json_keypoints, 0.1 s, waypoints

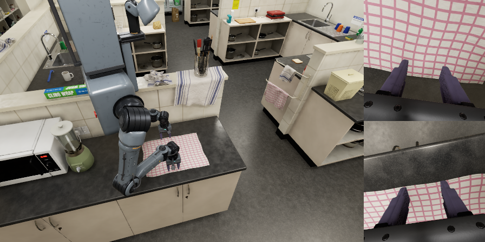R 238 -133 997, -1 0 -100, -97 22 1, 56. L 305 152 998, 0 0 -100, -97 23 0, 57. Base. Camera -54 -835 2139, 33 65 -68, 89 -46 0
{"right": {"points": [238.2, -133.1, 1117.0, 274.8, -141.2, 996.8, 200.3, -124.1, 997.2]}, "left": {"points": [305.4, 152.1, 1118.4, 267.9, 161.0, 998.5, 342.4, 143.6, 998.4]}, "base": [0.0, 0.0, 0.000]}

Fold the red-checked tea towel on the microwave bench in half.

{"right": {"points": [251.2, -128.5, 1107.1, 288.5, -136.8, 987.2, 214.1, -119.6, 987.1]}, "left": {"points": [318.1, 156.7, 1108.0, 281.7, 165.8, 987.7, 356.2, 148.4, 988.2]}, "base": [-0.5, 0.2, 0.000]}
